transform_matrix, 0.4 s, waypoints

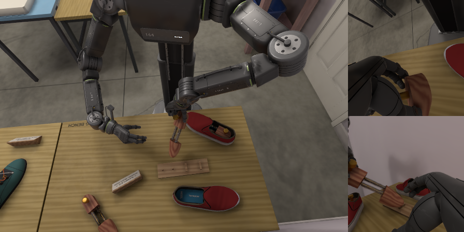R 445 -69 139, -34 79 -51, 77 55 33, 70, tips 12 -2 104, 20 81 105, 5 81 105, -8 34 55, -18 33 50. L 380 95 209, 33 19 -93, 55 76 34, 41, tips 12 -11 105, 21 -65 105, 4 -64 105, -8 -36 47, -18 -35 43. Base. Camera 772 163 918, -48 -11 -87, -17 99 -4
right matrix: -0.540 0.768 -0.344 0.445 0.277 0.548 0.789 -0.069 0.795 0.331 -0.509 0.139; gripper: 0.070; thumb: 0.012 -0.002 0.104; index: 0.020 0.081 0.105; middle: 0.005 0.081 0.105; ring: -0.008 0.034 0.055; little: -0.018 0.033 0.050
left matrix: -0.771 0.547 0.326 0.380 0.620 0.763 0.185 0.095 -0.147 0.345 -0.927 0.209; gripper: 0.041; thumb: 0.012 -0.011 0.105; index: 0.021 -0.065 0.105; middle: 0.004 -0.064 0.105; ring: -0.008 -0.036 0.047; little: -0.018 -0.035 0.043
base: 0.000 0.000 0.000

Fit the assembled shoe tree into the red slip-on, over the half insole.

right matrix: -0.540 0.766 -0.348 0.444 0.271 0.550 0.790 -0.095 0.797 0.332 -0.504 0.152; thumb: 0.012 -0.003 0.104; middle: 0.005 0.080 0.105; ring: -0.009 0.033 0.055; little: -0.017 0.033 0.050
left matrix: -0.925 0.203 0.322 0.424 0.295 0.917 0.269 0.088 -0.241 0.344 -0.908 0.212; gripper: 0.027; thumb: 0.015 -0.047 0.093; index: 0.019 -0.046 0.101; middle: 0.004 -0.046 0.099; ring: -0.008 -0.035 0.048; little: -0.018 -0.034 0.043
